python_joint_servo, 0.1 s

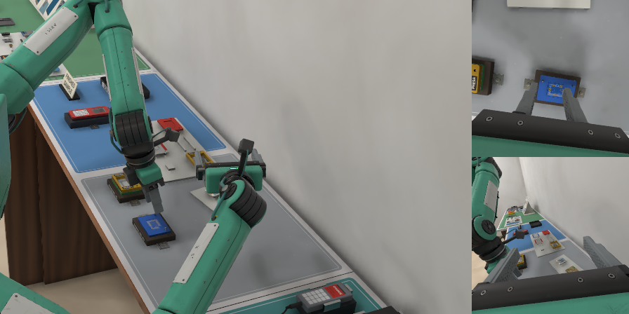R joints 64 19 -51 92 -64 48 -48, 604 111 262, -7 100 -7, 100 7 5, 110. L joints -47 138 42 135 -95 60 108, 455 219 71, 25 8 -97, 39 -92 3, 43. Torso joints 528. Base. Camera 453 -1234 1021, 11 87 -49, 99 -8 8
right.servo_j([1.120, 0.327, -0.884, 1.601, -1.111, 0.833, -0.841])
right.gripper.move(0.110)
left.servo_j([-0.819, 2.417, 0.729, 2.357, -1.654, 1.044, 1.893])
left.gripper.move(0.043)
torso.move(0.528)
base.move(0.000, 0.000, 0.000)

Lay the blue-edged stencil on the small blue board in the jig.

right.servo_j([1.121, 0.326, -0.885, 1.600, -1.112, 0.833, -0.840])
left.servo_j([-0.724, 2.238, 0.637, 2.390, -1.688, 1.097, 1.748])
left.gripper.move(0.083)
